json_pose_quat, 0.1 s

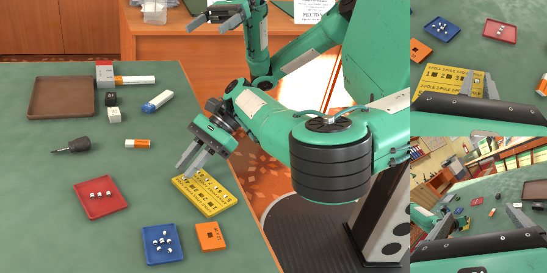R 547 -104 264, 66 70 -27, 64 -72 -28, 110. L 588 191 38, 60 43 -68, 58 -81 -1, 22. Camera 633 820 568, -10 -82 -57, -99 6 10
{"right": {"position": [0.547, -0.104, 0.264], "rotation": [0.316, -0.771, -0.205, -0.513], "gripper": 0.110}, "left": {"position": [0.588, 0.191, 0.038], "rotation": [0.125, -0.872, -0.279, -0.381], "gripper": 0.022}}

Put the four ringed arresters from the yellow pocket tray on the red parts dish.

{"right": {"rotation": [0.316, -0.771, -0.206, -0.513]}, "left": {"position": [0.588, 0.191, 0.031]}}
